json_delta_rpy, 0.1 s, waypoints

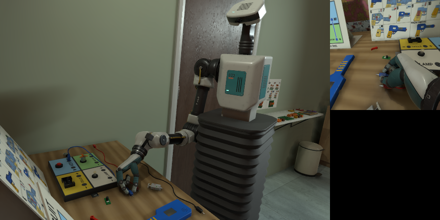R 541 -170 16, 32 60 -73, 89 -46 0, 4, tips 15 34 124, 16 61 125, 7 44 74, -10 40 66, -21 40 59. Base. Camera 1079 367 501, -78 -58 -22, -61 79 7

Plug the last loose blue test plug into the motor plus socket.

{"arm": {"position": {"x": -0.3, "y": -0.7, "z": -1.2}, "rotation": {"roll": 0.5, "pitch": 0.2, "yaw": -0.1}, "grip": 0.00, "thumb": {"thumb_x": 0.0, "thumb_y": 4.0, "thumb_z": 0.0}, "index": {"index_x": 0.0, "index_y": -4.0, "index_z": 0.0}, "middle": {"middle_x": 0.0, "middle_y": 0.1, "middle_z": 0.0}, "ring": {"ring_x": 0.0, "ring_y": 0.0, "ring_z": -0.7}, "little": {"little_x": -0.6, "little_y": -0.1, "little_z": 0.0}}, "base": {"forward": 0.2, "left": -0.1, "turn_left": 0.0}}
